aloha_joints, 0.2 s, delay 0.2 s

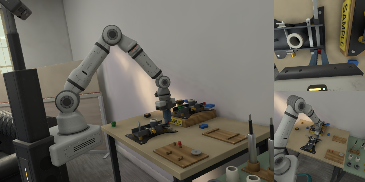R joints 40 37 108 0 35 73, 456 -330 66, 0 0 -100, 92 -39 1, 12. Torso joints 545. Base. Camera -552 -961 417, 77 63 -13, 61 -78 -14
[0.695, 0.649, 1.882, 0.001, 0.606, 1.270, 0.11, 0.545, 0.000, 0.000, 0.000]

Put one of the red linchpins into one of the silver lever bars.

[0.695, 0.679, 1.879, 0.000, 0.580, 1.271, 0.00, 0.544, 0.000, 0.000, 0.000]
